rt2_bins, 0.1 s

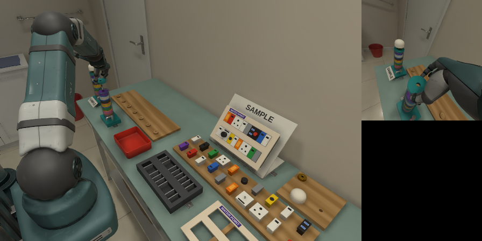R 417 640 250, -20 33 -92, 86 52 0, 35, tips 15 13 124, 15 81 125, 7 45 63. Base. Camera 71 -412 718, 52 63 -58, 76 -65 -1

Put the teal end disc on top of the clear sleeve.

0 128 128 128 128 128 128 202 128 128 128 128 128 128 128 128 128 128 128 128
